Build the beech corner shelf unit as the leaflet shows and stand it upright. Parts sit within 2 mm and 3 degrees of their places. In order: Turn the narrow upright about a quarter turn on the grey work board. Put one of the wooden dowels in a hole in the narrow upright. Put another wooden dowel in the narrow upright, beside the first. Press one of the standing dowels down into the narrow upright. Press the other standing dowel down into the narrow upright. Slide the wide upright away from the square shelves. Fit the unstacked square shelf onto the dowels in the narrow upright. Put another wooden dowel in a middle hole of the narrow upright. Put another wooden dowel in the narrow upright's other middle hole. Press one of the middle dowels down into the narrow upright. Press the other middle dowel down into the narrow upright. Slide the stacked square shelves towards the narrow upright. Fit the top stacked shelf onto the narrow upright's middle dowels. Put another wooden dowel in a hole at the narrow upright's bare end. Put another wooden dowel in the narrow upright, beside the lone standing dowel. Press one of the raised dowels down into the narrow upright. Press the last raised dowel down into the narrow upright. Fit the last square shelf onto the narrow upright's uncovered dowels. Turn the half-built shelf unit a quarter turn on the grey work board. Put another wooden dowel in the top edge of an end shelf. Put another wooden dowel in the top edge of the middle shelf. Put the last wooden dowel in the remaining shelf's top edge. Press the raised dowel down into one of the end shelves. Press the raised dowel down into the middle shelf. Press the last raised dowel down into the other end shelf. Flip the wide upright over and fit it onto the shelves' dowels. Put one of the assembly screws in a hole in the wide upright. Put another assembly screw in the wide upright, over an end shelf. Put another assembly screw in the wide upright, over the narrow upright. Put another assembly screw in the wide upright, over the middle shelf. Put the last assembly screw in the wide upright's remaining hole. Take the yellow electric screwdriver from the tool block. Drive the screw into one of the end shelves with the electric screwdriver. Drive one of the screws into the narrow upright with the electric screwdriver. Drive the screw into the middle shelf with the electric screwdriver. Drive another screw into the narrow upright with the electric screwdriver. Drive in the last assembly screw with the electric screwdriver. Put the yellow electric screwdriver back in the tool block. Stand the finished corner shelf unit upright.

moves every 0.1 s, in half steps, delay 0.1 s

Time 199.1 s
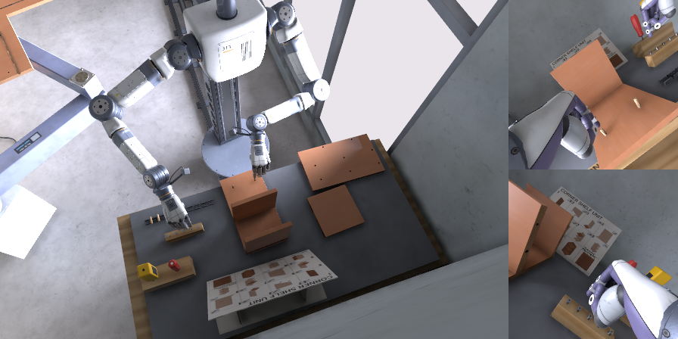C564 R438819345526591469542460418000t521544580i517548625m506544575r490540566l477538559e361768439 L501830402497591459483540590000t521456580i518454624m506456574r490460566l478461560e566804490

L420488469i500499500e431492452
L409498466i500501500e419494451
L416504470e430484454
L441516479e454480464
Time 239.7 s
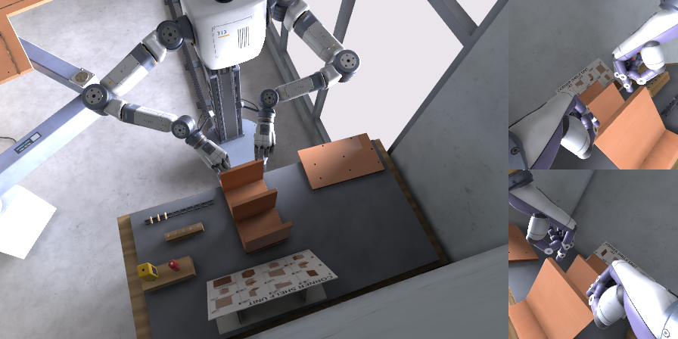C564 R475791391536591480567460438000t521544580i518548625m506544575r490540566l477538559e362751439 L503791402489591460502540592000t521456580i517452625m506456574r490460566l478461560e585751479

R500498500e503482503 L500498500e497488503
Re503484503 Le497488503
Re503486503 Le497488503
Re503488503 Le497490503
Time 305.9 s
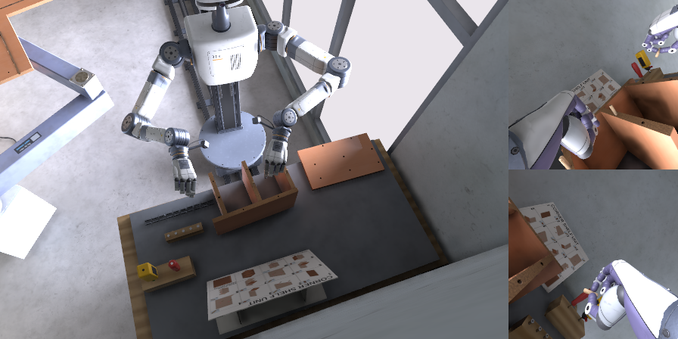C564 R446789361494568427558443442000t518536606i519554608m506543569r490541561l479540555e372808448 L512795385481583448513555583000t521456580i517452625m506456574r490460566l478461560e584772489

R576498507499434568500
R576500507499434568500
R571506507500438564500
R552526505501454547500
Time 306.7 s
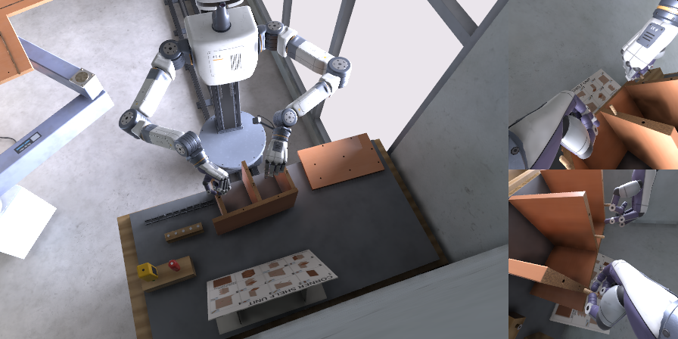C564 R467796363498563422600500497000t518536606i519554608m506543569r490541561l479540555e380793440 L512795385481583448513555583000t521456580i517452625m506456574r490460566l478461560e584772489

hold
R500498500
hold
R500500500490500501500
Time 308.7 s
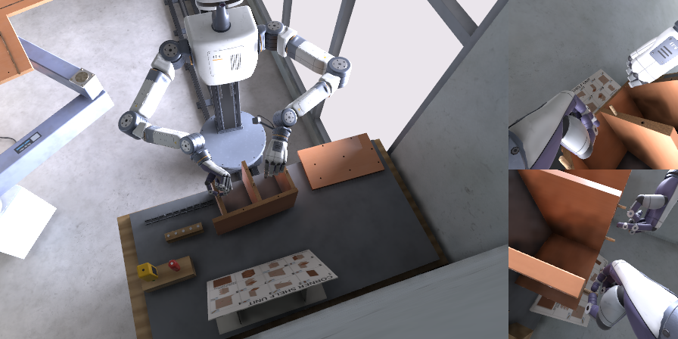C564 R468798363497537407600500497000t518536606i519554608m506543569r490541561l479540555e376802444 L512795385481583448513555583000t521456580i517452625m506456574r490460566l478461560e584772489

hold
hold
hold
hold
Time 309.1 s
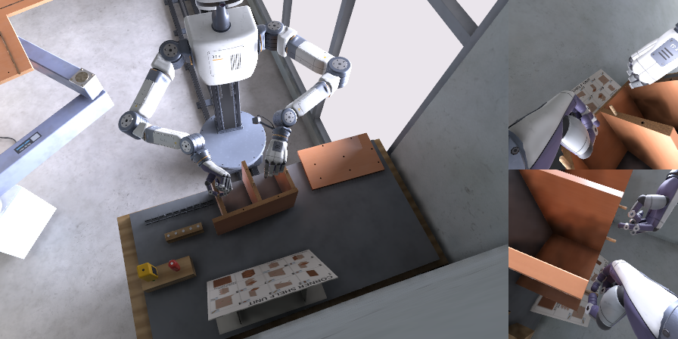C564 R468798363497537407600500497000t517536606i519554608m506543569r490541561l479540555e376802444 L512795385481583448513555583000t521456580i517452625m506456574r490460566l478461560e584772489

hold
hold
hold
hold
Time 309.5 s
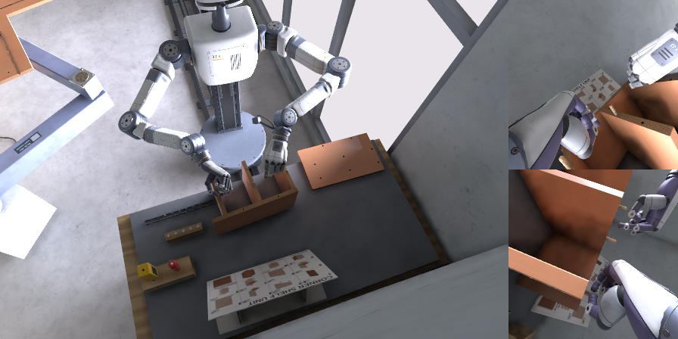C564 R468798363497537407600500497000t517536606i519554608m506543569r490541561l479540555e376802444 L512795385481583448513555583000t521456580i517452625m506456574r490460566l478461560e584772489

hold
hold
hold
hold
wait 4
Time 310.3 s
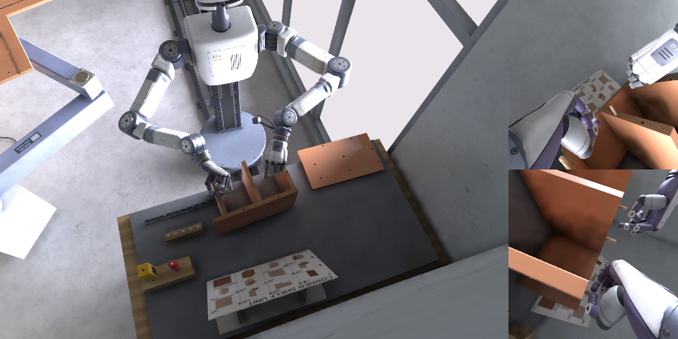C564 R468798363497537407600500497000t517536606i519554608m506543569r490541561l479540555e376802444 L512795385481583448513555583000t521456580i517452625m506456574r490460566l478461560e584772489

Rt501502500i500498499
Rt500501500i500499500
Rt500499500i500501500
Rt500497500i500503500
Rt500495501i499505500
R499500499t500493501i499509500m500500502r500500502l500500501
Rt500498500r500499503l500500502
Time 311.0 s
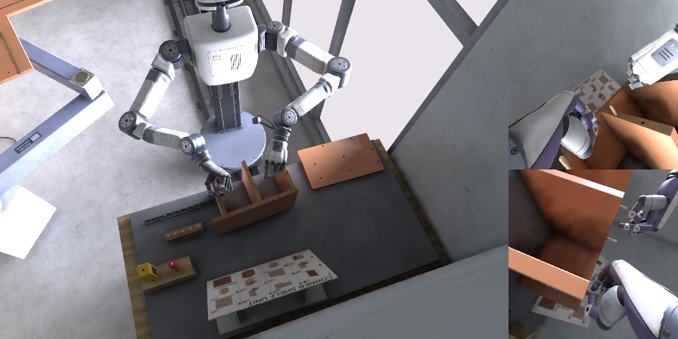C564 R468798363497537407600500497003t517532607i518557608m506543569r490541561l479540555e376802444 L512795385481583448513555583000t521456580i517452625m506456574r490460566l478461560e584772489

Rm500499503
Rm500500502r500499503l500500502
R500494506m500500502r500500502
R501488513m500500502r500500502
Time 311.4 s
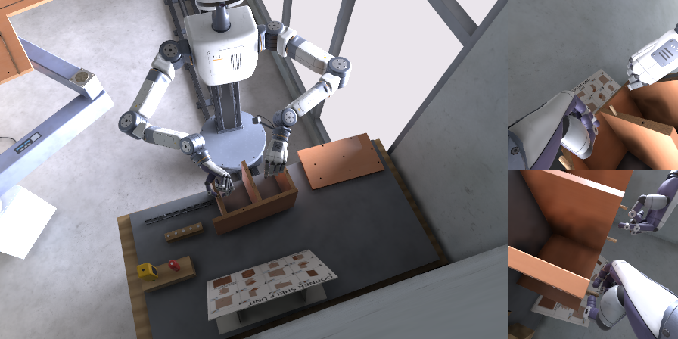C564 R468798363497537407600500497007t517531606i518563608m506543572r490540564l478540558e376802444 L512795385481583448513555583000t521456580i517452625m506456574r490460566l478461560e584772489

R501468527m500500502l500500501
R502446540m500501502 L500498500
R501432533501500499500l500499501 L504478501
R497434514503502497500 L510450504501496499500
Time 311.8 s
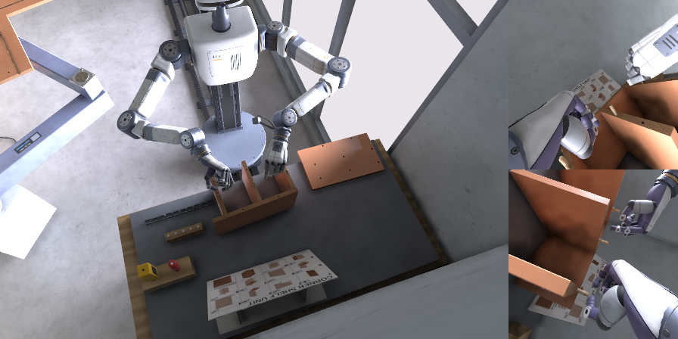C564 R468790369497537407600500497007t517531606i518564608m506543574r490540566l478540559e375798443 L512794385481583448513555583000t521456580i517452625m506456574r490460566l478461560e584771489

R473446493514512483500 L545448515511476497500
R441462479532524464500 L587470527524454499500e514454526
R418476470542530451500 L596498530525452500500e515464527
R411486469546534447500 L573518524518462499500
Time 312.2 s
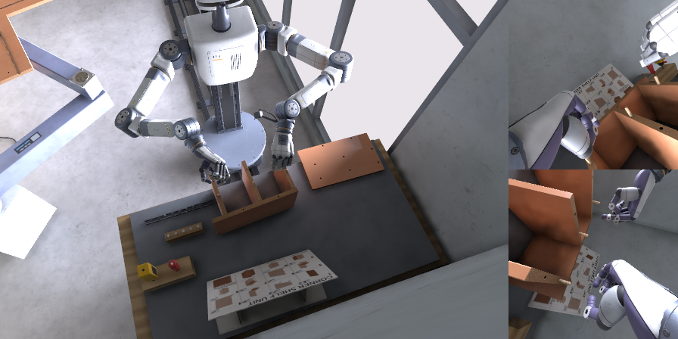C564 R460780368495552415598484485008t517531606i518564608m506544574r490540566l478539559e373795444 L525786389492588454495546589000t521456580i517452625m506456574r490460566l478461560e586763493

R410494467547534448500 L539522512511478497500
R410496465546534447500 L517514503
R409496466546534447500
R409496469547536448500e479490512 L500500500500500500500
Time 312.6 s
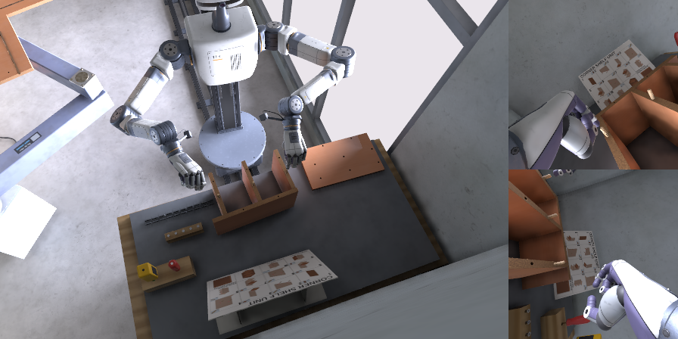C564 R442780361502578438579461453008t517531606i518564608m506544574r490540566l478539559e368795446 L532790392498591460483540590000t521456580i517452625m506456574r490460566l478461560e587763494

R409498469547536448500
R410500467545534448500
R427518473536528460500
R456538484520516478500
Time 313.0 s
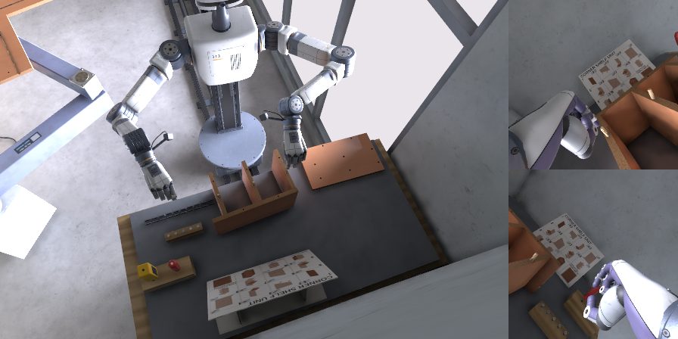C564 R424780356522591465548458423008t517531606i518564608m506544574r490540566l478539559e365794448 L532790392498591459483540590000t521456580i517452625m506456574r490460566l478461560e587763494

R482536493510508490500
R496516499 L500500500
hold
R501500501
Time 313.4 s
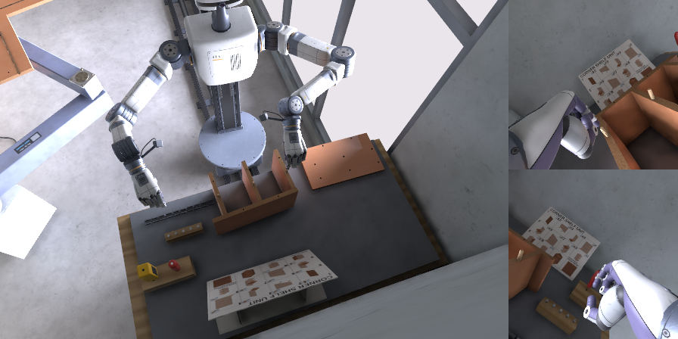C564 R420786355527592470541461418008t517531606i518564608m506544574r490540566l478539559e364796449 L532790392498591459483540590000t521456580i517452625m506456574r490460566l478461560e587763494

hold
Rt507503502i500503501m500500502
Rt529516501i498522510m499502519r500497508l501499503
R500500500t544534493i502557504m497536548r497515541l499501519
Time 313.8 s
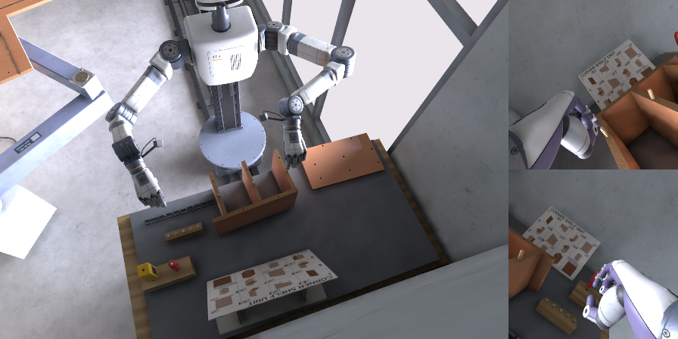C564 R420786355526592470541461418007t526534609i517569611m506543579r490539567l478539560e364796449 L532790392498591459483540590000t521456580i517452625m506456574r490460566l478461560e587763494

Rt541549479i504571489m498589539r492562553l491529543
Rt518555467i509553483m499606506r493598528l481573531
Rt495545471i508527483r495591492l483579509
Rt490526482m501526485r499551476l486554487
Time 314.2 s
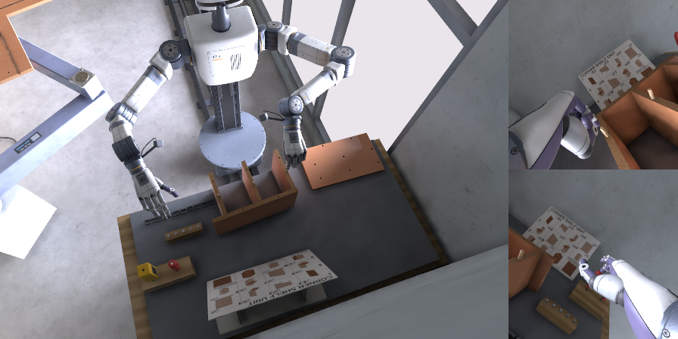C564 R420786355526592470541461418034t567594580i524639601m504646610r483627612l463601602e364796449 L532790392498591459483540590000t521456580i517452625m506456574r490460566l478461560e587763494

Rt492508495i500497503m500504496r500517486l497518488
Rt496492507i493471522m499476515r500490508l499500499
Rt492476513i491439529m500424513r503444521l503476512
Rt483463512i493421521m502400479r506406497l513435505
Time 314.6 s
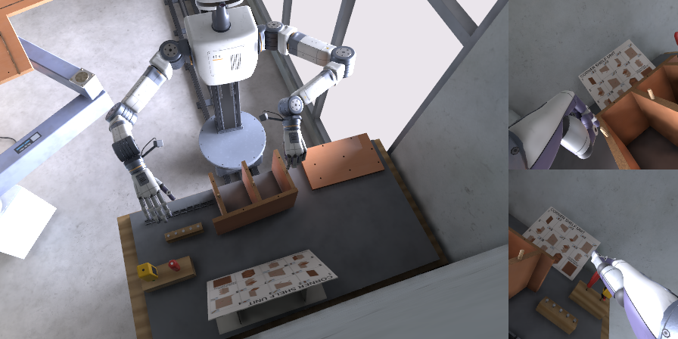C564 R420786355526592470541461418009t555595582i519616620m503622622r483626612l460613594e364796449 L532790392498591459483540590000t521456580i517452625m506456574r490460566l478461560e587763494

Rt471455502i498438506m503423456r507414457l517425474
Rt472462495i500465498m502467458l513446460
Rt481476496i500488498l507482465
Rt490489498i500492498m500498493l503499486
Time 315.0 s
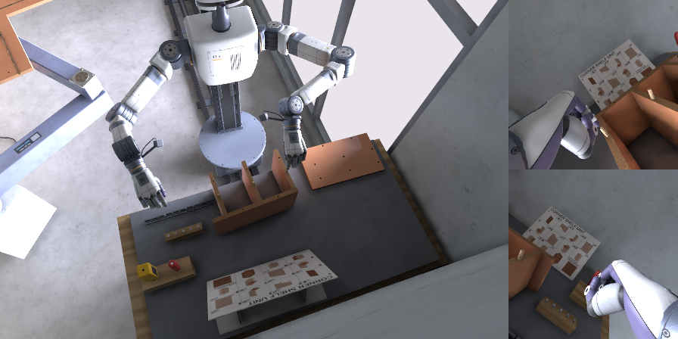C564 R420786355526592470541461418000t525548583i517554626m506544579r490540571l477538565e364796449 L532790392498591459483540590000t521456580i517452625m506456574r490460566l478461560e587763494

Rt496496498i501493498r500500495l501501495
Ri501495499 L500504500
L500510500
Rm500500499l500500499 L499518501
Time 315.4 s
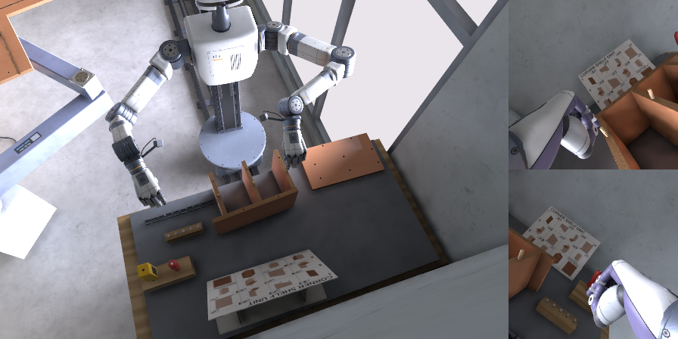C564 R420786355526592470541461418000t521544581i518547624m506543575r490540566l478539560e364796449 L532790392498591459483540590000t521456580i517452625m506456574r490460566l478461560e587763494

L499524501
L500528500
L500530500i500502500
L501536499
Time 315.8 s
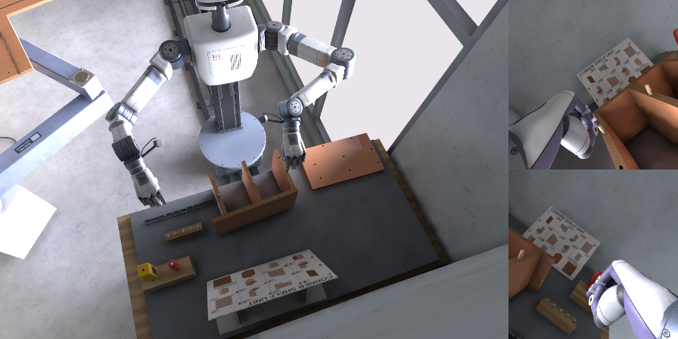C564 R420786355526592469541461418000t521544581i518546624m506543574r490540566l478539560e364796449 L532794392498591458483541590000t521456580i517451625m506456574r490460566l478461560e587766494

L503544497i500502499
L501552496
L501558496i500501500
R503504494500500500500 L503564497i500501500
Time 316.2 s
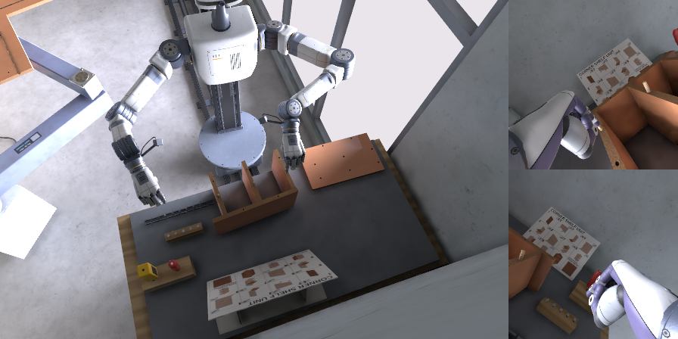C564 R420785356526591469541461418000t521544581i518546624m506543574r490540566l478539560e364796449 L532796393498590457483542589000t521456580i517451625m506456574r490460566l478461560e588768494

L504572496
L504572493i501504499
R503506489
L506558489
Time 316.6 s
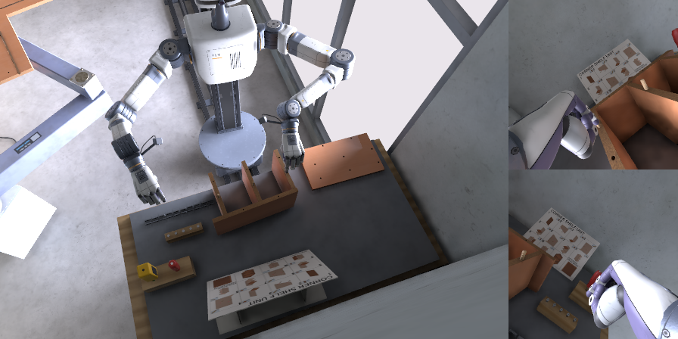C564 R420785356527591469541460418000t521544581i518546624m506543574r490540566l478539560e364796450 L531797393498589455483544588000t521456580i517447626m506456574r490460566l478461560e588769494

L506550489i501507498e496500496
L506546489i501508497e496498496
L504546490i501509497e497510494
Le497510494
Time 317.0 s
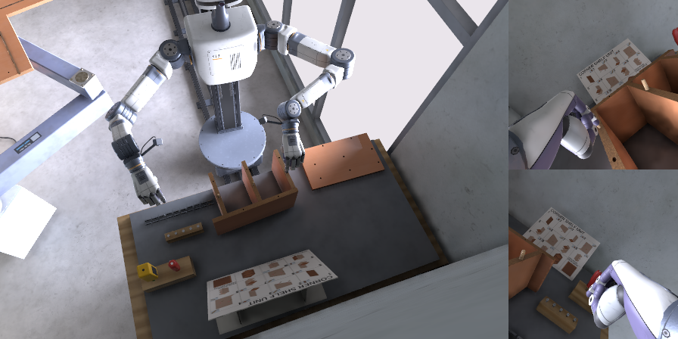C564 R420785356527591469541460418000t521544581i518546624m506543574r490540566l478539560e364796449 L532797393498590456483543589000t521456580i517450625m506456574r490460566l478461560e588768494

hold
Li501508497
Li501509497
hold
L503540494i502509497
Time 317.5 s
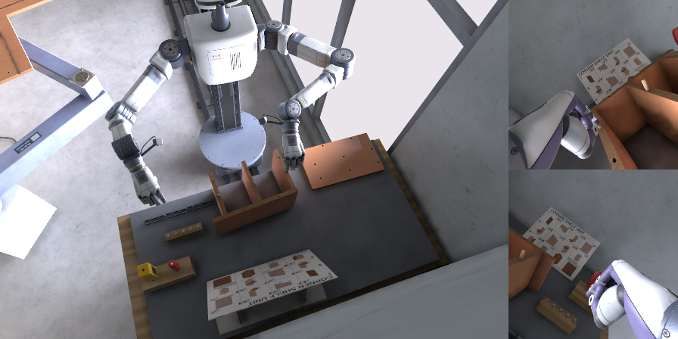C564 R420785356527591469541460418000t521544581i518546624m506543574r490540566l478539560e364796449 L532797393498590456483543589000t521456580i517450625m506456574r490460566l478461560e588767494

L503524494i502509497
L503506494i502510496
L501490496
L497468497
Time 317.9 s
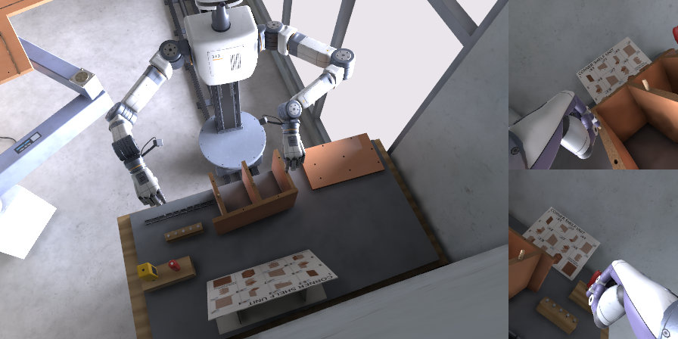C564 R420786355526591469541461418000t521544581i518546624m506543574r490540566l478539560e364796449 L532797392498591459483540590000t521456580i518454624m506456574r490460566l478461560e588766494

L493444498
L468440490i499496502
L424464471i499493503e444470448
L386486454e418474427
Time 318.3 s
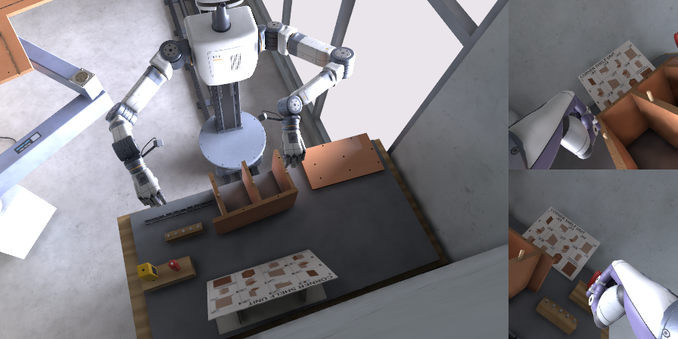C564 R420785355526591469541460418000t521544581i518546624m506543574r490540566l478539560e364796449 L528787391498591459483540590000t521456580i518457623m506456574r490460566l478461560e582761489

L372498448i499497501e404486421
L388508456e412498435
L418522470e434506455
L456524484e461508474
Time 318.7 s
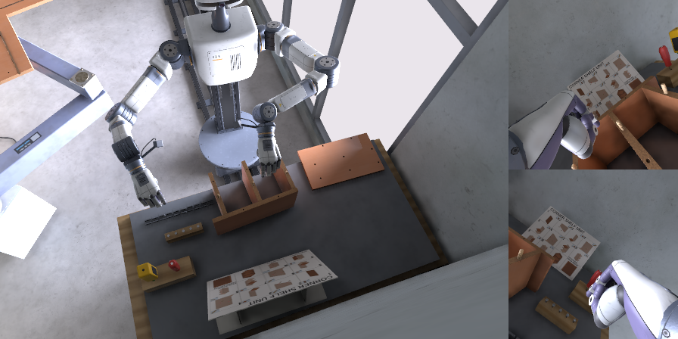C564 R420786355526591469541461418000t521544581i518546624m506543574r490540566l478539560e364796450 L504787380498592460483539590000t521456580i517452624m506456574r490460566l478461560e564760475

L483514494
L496506499
hold
hold
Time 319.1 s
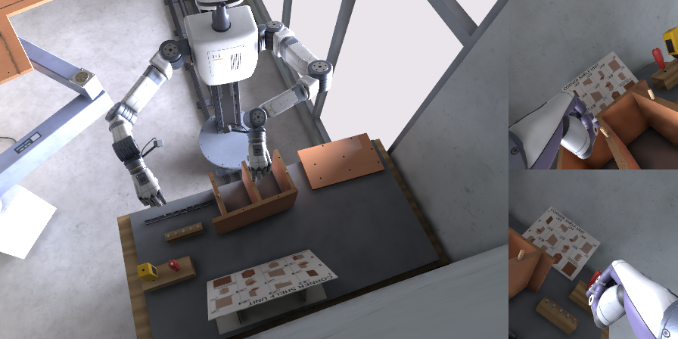C564 R420786355526591469541461418000t521544581i518546624m506543574r490540566l478539560e364796450 L500790379498591460483540590000t521456580i517452624m506456574r490460566l478461560e562760474

L500504500
L500512500
L500520500
L500526500
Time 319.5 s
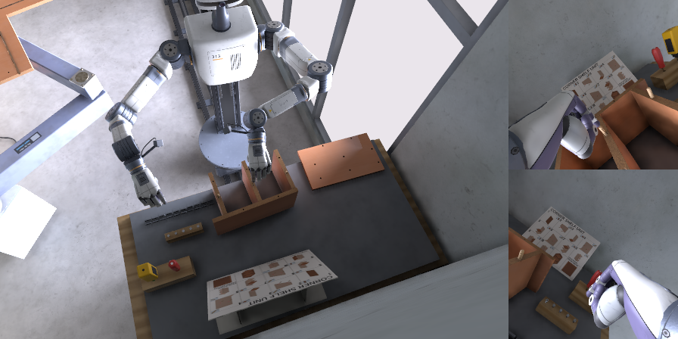C564 R420786355526591469541461418000t521544581i518546624m506543574r490540566l478539560e364796450 L500792379498591459483540590000t521456580i517452624m506456574r490460566l478461560e562762473

L500528500
L500532500
L501538499
L503546497
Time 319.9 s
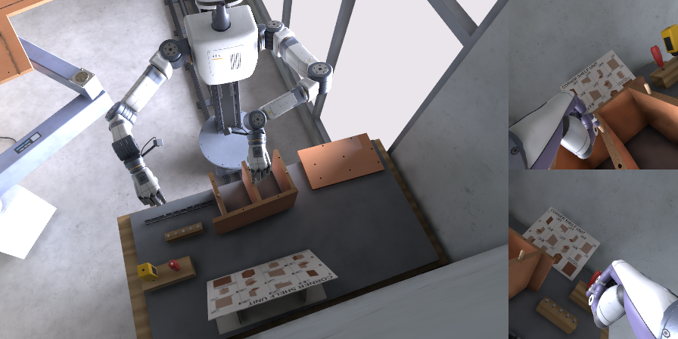C564 R420785355526591469541460418000t521544581i518546624m506543574r490540566l478539560e364796450 L500794380498591458483541590000t521456580i517450625m506456574r490460566l478461560e563764473

L501554496
L501560496i501503499e500518497
L503566494i501504499
L503572492i501506498
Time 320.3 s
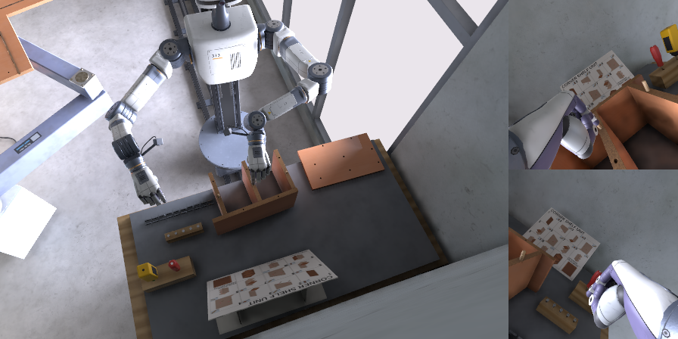C564 R420785356526591469541460418000t521544581i518546624m506543574r490540566l478539560e364796450 L500797380497590456483543589000t521456580i517448626m506456574r490460566l478461560e564765473

L503570492
hold
L504556487i502510497
L504546487i502511496
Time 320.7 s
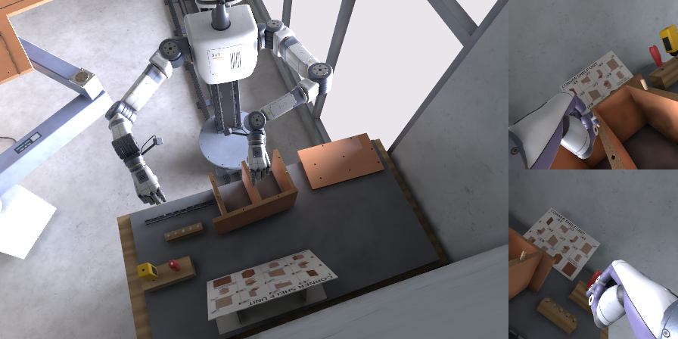C564 R420785356526591469541460418000t521544581i518546624m506543574r490540566l478539560e364796450 L500797380497589455483544588000t521456580i516446626m506456574r490460566l478461560e564766473

Li502512496
L504546490i501509497
Li502511496
Li501509497
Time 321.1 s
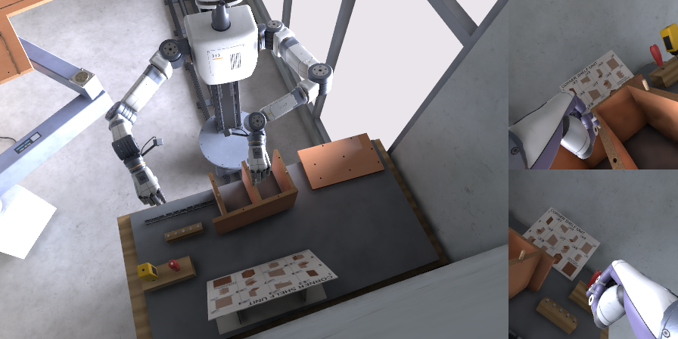C564 R420785356526591469541460418000t521544581i518546624m506543574r490540566l478539560e364796450 L500797380497590456483543589000t521456580i517450625m506456574r490460566l478461560e564765473

Li501510496
L502546493i501510496
L502534493i502510496
L503518494i502510496
L501502496
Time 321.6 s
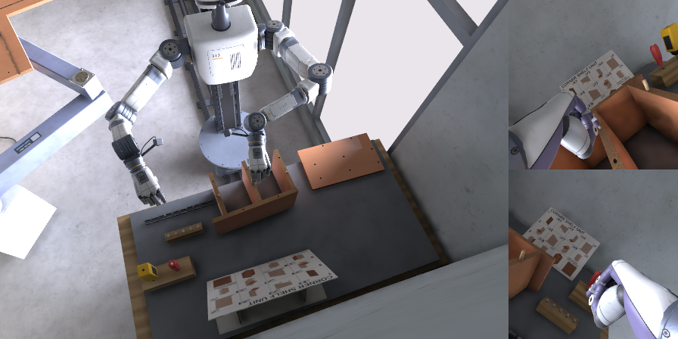C564 R420785355526591469541460418000t521544581i518546624m506543574r490540566l478539560e364796450 L500797379498590457483542589000t521456580i517452625m506456574r490460566l478461560e563765473

L500484497
L496460499e489470500
L487438498i500503499
L455446485i499495502
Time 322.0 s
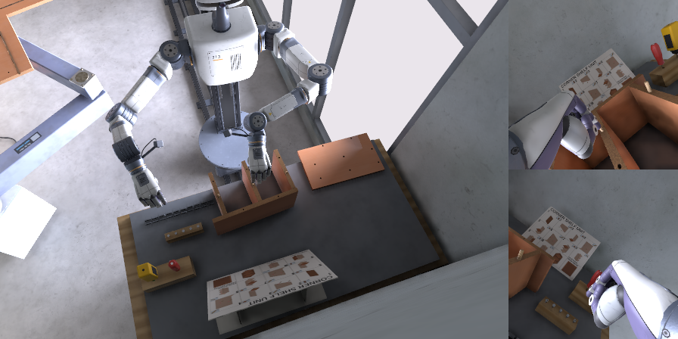C564 R420786355526591469541461418000t521544581i518546624m506543574r490540566l478539560e364796449 L500792379498591459483540590000t521456580i519460621m506456574r490460566l478461560e561760473

L411472466i499493503
L381494451i500498501e380494457
L372500448i500498501e366498463
L395510460i499498500e386506474
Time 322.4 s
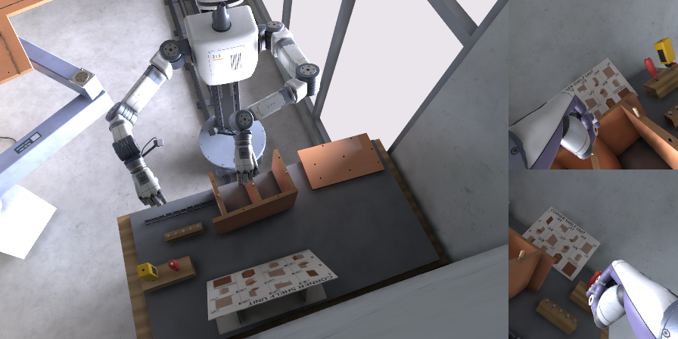C564 R420786355526592469541461418000t521544581i518546624m506543574r490540566l478539560e364796449 L481786371498592460483539590000t521456580i518454624m506456574r490460566l478461560e540759465

L428522475
L465522487
hold
L500504497i500498501
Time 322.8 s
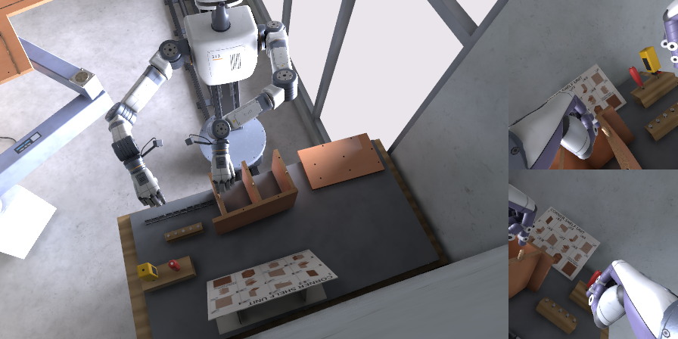C564 R420786355526591469541461418000t521544581i518546624m506543574r490540566l478539560e364796450 L468790366498592460483539590000t521456580i518454624m506456574r490460566l478461560e528761463

hold
hold
L500504500
L501510501
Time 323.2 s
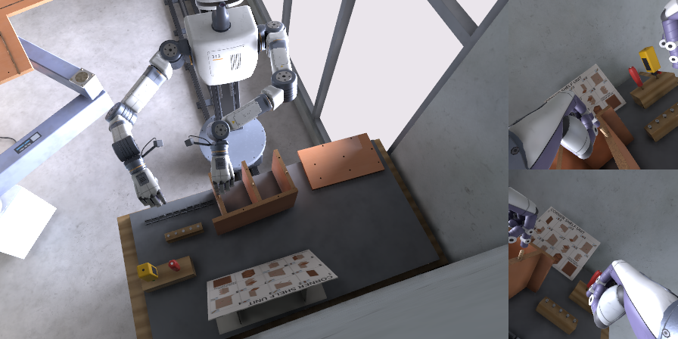C564 R420786355526591469541461418000t521544581i518546624m506543574r490540566l478539560e364796450 L468790366498591459483540590000t521456580i518452625m506456574r490460566l478461560e528761463

L501518501
L500524500
L500528500
L499530501
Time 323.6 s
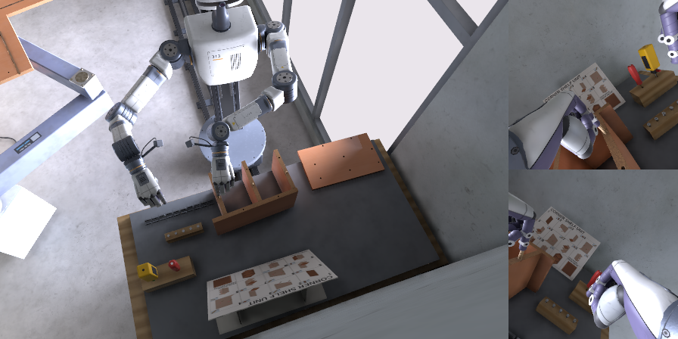C564 R420786355526591469541461418000t521544581i518546624m506543574r490540566l478539560e364796450 L468793366498591459483540590000t521456580i518452625m506456574r490460566l478461560e529763462

L500536500
L500544497
L500550494i500503499
L500558494
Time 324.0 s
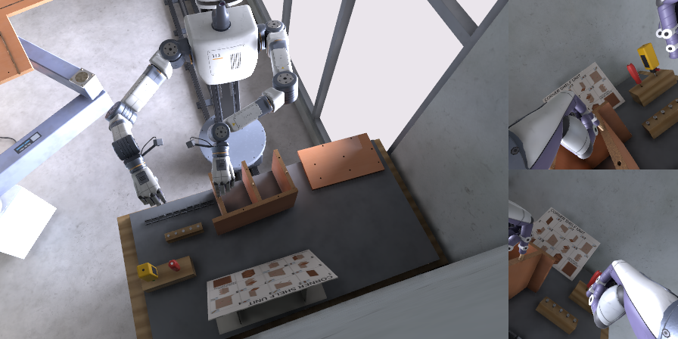C564 R420785356526591469541460418000t521544581i518546624m506543574r490540566l478539560e364796450 L468795367498591458483541589000t521456580i517449625m506456574r490460566l478461560e530765462

L500564494i500505498
L500572492e497544494
L502570490i501506498e497544494
Li502511497
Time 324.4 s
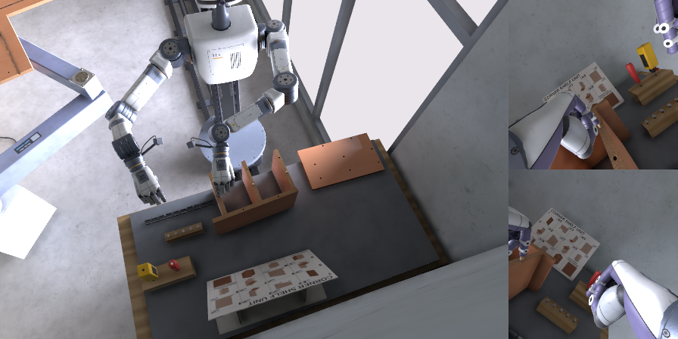C564 R420785356526591469541460418000t521544581i518546624m506543574r490540566l478539560e364796450 L468798368497590456483543589000t521456580i516446626m506456574r490460566l478461560e530769462

L502556487i502513496
L503546486i502512496
L502544487i501510497
Li501510497
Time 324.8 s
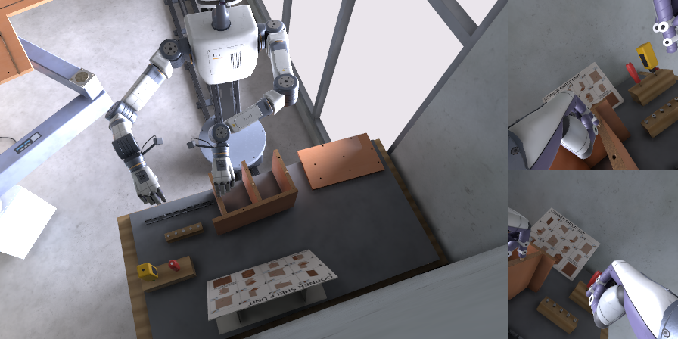C564 R420785356526591469541460418000t521544581i518546624m506543574r490540566l478539560e364796450 L468797367497590456483543589000t521456580i517450625m506456574r490460566l478461560e530769462

hold
Li501509497
Li502510496
Li502511496
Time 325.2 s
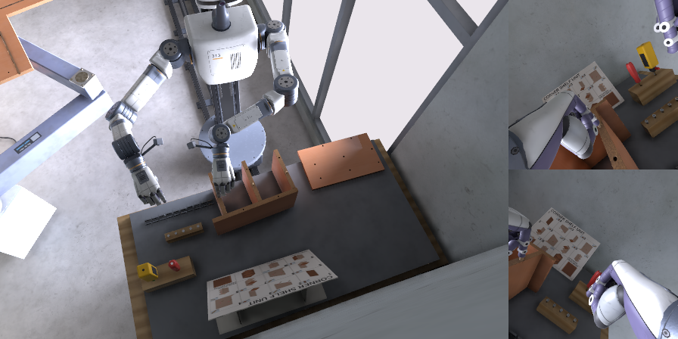C564 R420785356526591469541460418000t521544581i518546624m506543574r490540566l478539560e364796450 L468797367497590457483542589000t521456580i517449625m506456574r490460566l478461560e530769462

hold
hold
L496524493i501507497
L496502493
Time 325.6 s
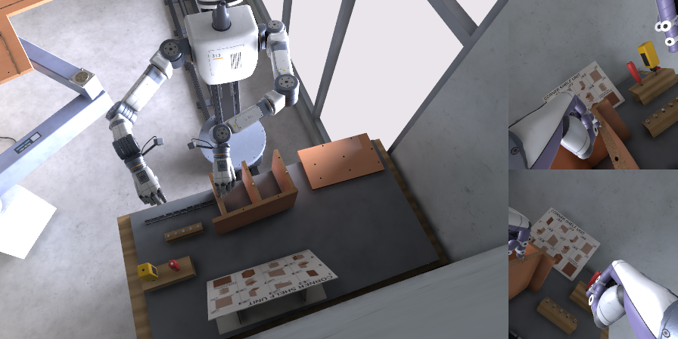C564 R420785356526591469541460418000t521544581i518546624m506543574r490540566l478539560e364796450 L469797367498590457483542589000t521456580i517452624m506456574r490460566l478461560e530769462

L494480494
L493464498i500504499
L496466504i500499500
Li499496501
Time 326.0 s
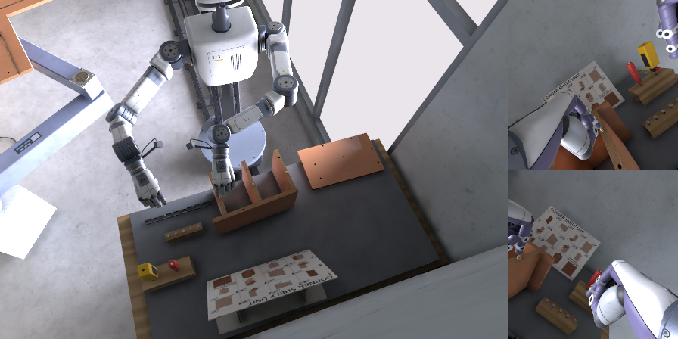C564 R420786354526591469541461418000t521544581i518546624m506543574r490540566l478539560e364796449 L468793366498591460483540590000t521457580i518457623m506456574r490460566l478461560e529766462

hold
L501504496i500498501
hold
Li500501500
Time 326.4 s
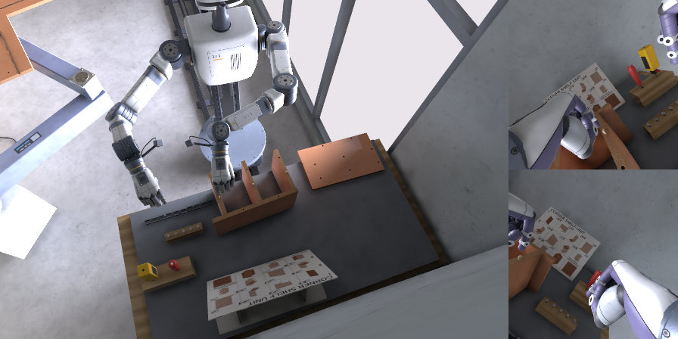C564 R420786355526591469541461418000t521544581i518546624m506543574r490540566l478539560e364796449 L468792366498591460483540590000t521456580i518454624m506456574r490460566l478461560e529766462

R500496500 L501494501i500499501e501488501
R500482500e500482500 L501482501i499498501e501476501
R500466500e500466500 L500466500e500464500
R500452500e500454500 L500454500e500456500
